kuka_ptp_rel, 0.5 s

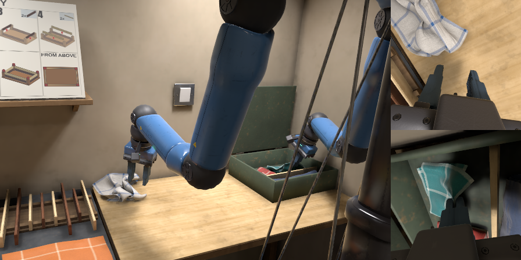R joints 28 13 84 12 -75 60, 554 -422 68, 41 0 -91, -91 -2 -41, 3. L joints 7 11 94 1 -94 -47, 545 269 102, 21 1 -98, -63 -77 -14, 40. Torso joints 755. Base. Camera -424 577 549, 85 -45 -26, -45 -89 5

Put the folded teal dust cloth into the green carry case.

R: PTP_REL {A1 -0.29, A2 1.34, A3 -7.38, A4 -0.16, A5 4.78, A6 -0.86}
R: GRIP(0.0)
